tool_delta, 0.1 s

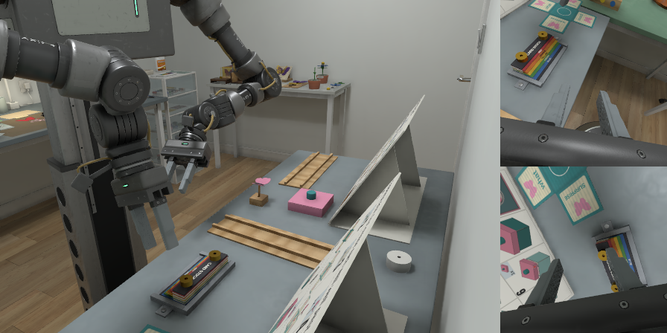R -163 341 537, 27 92 -27, -70 38 61, 60. L -188 355 791, -25 57 -78, -95 0 30, 38. Base. Camera 487, -1 37 93, 100 3 0

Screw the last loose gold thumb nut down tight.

R528503492516499491500 L500500500500500500500 B500500500
